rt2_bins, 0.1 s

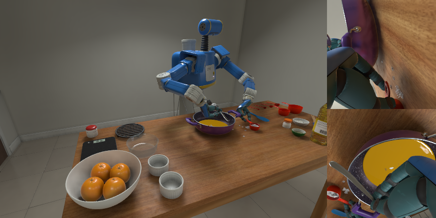R 454 -494 144, 50 86 -12, -28 3 -96, 0, tips 15 41 124, 20 53 125, 4 53 125. L 544 -263 36, 63 -47 -62, 58 81 -3, 8, tips 14 -30 124, 15 -61 126, 6 -45 66. Base. Camera 822 -1364 515, -63 68 -37, 74 67 -2

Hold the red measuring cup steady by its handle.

0 128 128 128 128 128 128 255 128 128 128 128 128 128 128 128 128 128 128 128 128 128 128 255 128 128 128 128 128 128 128 128 128 128 128 128
